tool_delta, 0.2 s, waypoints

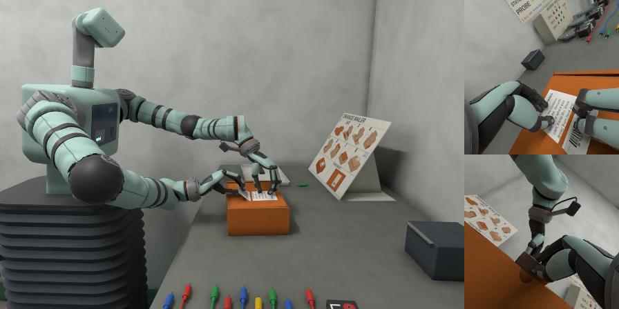R 22 275 836, 88 47 12, 47 -88 -3, 0, tips 13 33 104, 18 46 105, 3 47 104. L 93 280 846, 0 99 -14, -88 7 47, 17, tips 12 -25 104, 17 -55 106, 4 -55 105. Base. Camera 368, 0 20 98, 100 0 0

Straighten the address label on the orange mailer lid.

R500503500500500500501t500499500i500500500m500500500 L499500505500500500501t501500501i500500500m500500500 B500500500
